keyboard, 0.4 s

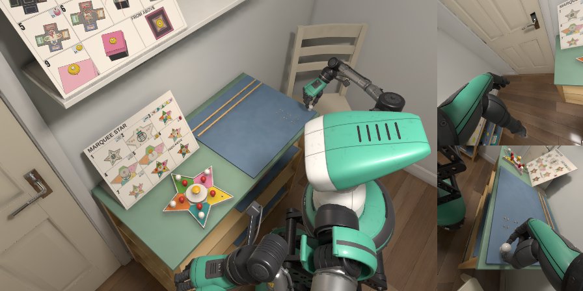R 441 1100 1126, 0 100 0, -88 0 -47, 9, tips 15 29 124, 16 61 125, 7 44 67, -9 40 59, -21 40 53. L -23 731 208, 0 100 0, 100 0 -4, 96, tips 15 12 123, 21 -106 124, 4 -106 125, -13 -107 122, -28 -104 102. Base. Camera 1158, 0 78 62, 100 0 0

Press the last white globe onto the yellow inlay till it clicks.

R> a62 r47 s33 q2 x9 middle 0 1 -3 ring -1 2 -2 little 0 1 -1
